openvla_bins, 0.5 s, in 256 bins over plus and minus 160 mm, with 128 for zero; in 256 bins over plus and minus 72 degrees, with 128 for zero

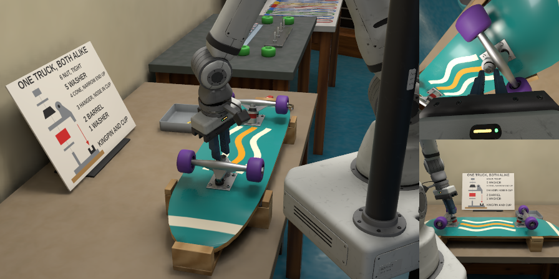R 25 27 1172, 9 77 64, -72 49 -49, 18. Base. Camera 1489, -3 -90 -43

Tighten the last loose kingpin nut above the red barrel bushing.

129 132 130 128 129 129 23 128 128 128
